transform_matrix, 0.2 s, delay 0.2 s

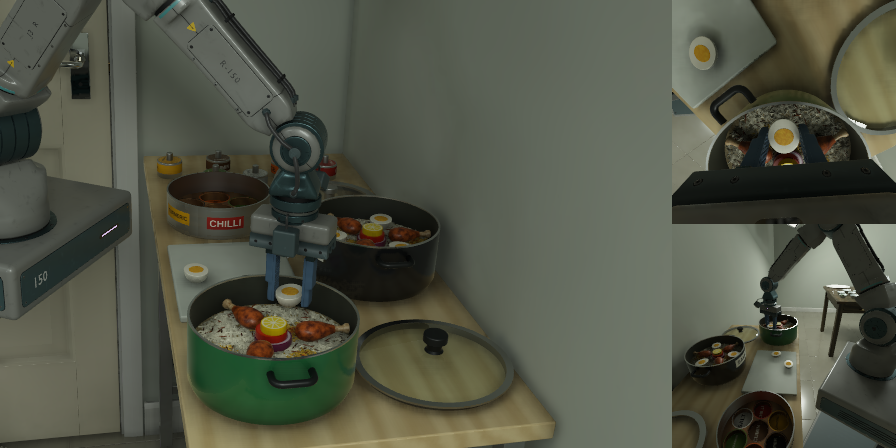R 557 -38 100, 0 0 -100, 100 2 0, 39. Base. Camera 886 -1059 668, -23 89 -39, 96 28 7
matrix: -0.023 1.000 -0.003 0.557 1.000 0.023 -0.003 -0.038 -0.003 -0.003 -1.000 0.100; gripper: 0.039
base: 0.000 0.000 0.000

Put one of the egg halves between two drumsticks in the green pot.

matrix: -0.022 1.000 -0.001 0.558 1.000 0.022 -0.003 -0.038 -0.003 -0.001 -1.000 0.077; gripper: 0.051
